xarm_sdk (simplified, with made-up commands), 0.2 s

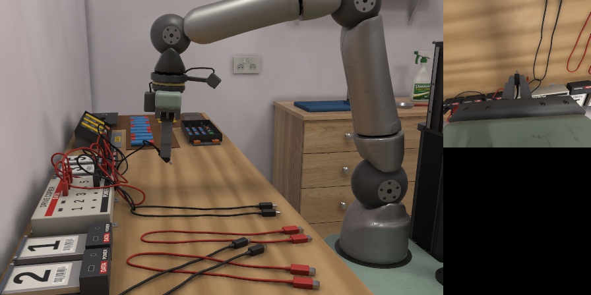R 495 -21 102, 7 0 -100, 5 100 0, 11. Camera 538 867 335, -17 -95 -25, -99 17 0
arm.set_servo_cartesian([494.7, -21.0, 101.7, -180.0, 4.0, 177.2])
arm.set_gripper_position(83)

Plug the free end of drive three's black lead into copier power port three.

arm.set_servo_cartesian([518.0, 1.0, 108.4, -180.3, 13.1, 178.2])
arm.set_gripper_position(0)
